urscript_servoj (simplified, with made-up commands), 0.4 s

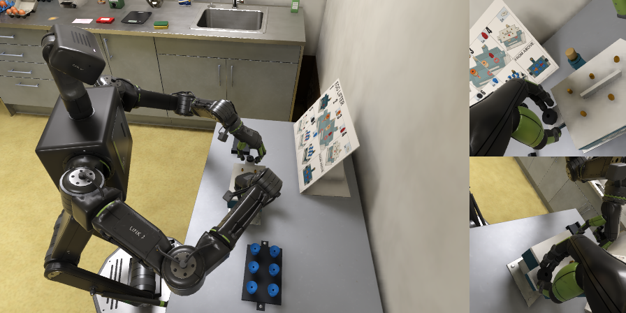R joints 75 45 -72 91 112 -77 -62, 461 -141 129, 2 2 -100, -24 97 2, 19, tips 14 28 124, 23 61 125, 6 62 125, -10 43 56, -22 42 51. L joints 56 24 -53 106 36 -91 42, 518 55 119, 0 1 -100, -96 28 0, 37, tips 15 -21 125, 24 -73 125, 6 -72 125, -10 -40 66, -21 -39 60. Torso joints 447. Base. Camera 329 -750 938, 11 70 -70, 99 -15 1
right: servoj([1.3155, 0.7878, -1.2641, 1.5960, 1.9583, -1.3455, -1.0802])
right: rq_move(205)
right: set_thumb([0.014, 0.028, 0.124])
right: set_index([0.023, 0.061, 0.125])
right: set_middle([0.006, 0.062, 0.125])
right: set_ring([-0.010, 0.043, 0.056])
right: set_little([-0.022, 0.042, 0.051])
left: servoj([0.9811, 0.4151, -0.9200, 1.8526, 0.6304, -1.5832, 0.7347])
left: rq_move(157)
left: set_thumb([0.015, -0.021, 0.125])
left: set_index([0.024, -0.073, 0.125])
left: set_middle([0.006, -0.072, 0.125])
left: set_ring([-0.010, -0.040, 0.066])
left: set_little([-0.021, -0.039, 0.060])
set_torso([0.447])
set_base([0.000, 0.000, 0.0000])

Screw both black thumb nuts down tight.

right: servoj([1.3054, 0.7876, -1.2656, 1.5937, 1.9529, -1.3395, -1.0873])
right: rq_move(244)
right: set_thumb([0.016, 0.045, 0.119])
right: set_index([0.022, 0.052, 0.122])
right: set_middle([0.005, 0.054, 0.122])
left: servoj([0.9804, 0.4149, -0.9202, 1.8514, 0.6302, -1.5823, 0.7342])
left: set_index([0.024, -0.073, 0.126])
left: set_middle([0.006, -0.073, 0.126])
left: set_little([-0.021, -0.038, 0.060])
set_base([0.000, 0.000, 0.0001])
